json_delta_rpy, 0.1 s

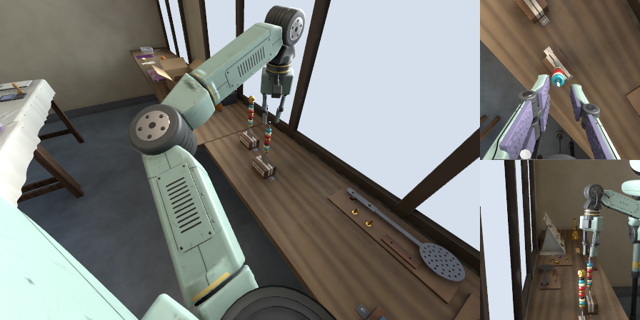R 739 210 1046, 11 4 -99, 36 -93 0, 27. Base. Camera 228 41 1337, 64 36 -68, 49 -87 0

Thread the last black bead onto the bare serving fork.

{"arm": {"position": {"x": -7.2, "y": -21.4, "z": 7.1}, "rotation": {"roll": -0.1, "pitch": 0.1, "yaw": 3.1}}}
